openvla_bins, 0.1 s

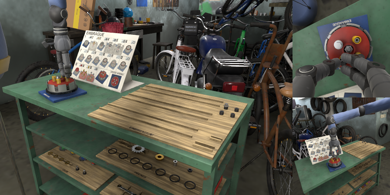R -377 -116 1085, 0 93 38, -47 -33 82, 0, tips 0 -12 177, 15 8 176, -15 9 176. Base. Camera 403, 0 -93 -37

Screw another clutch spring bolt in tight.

127 127 128 128 128 128 11 128 127 128 128 130 128 128 129 129 128 128 128
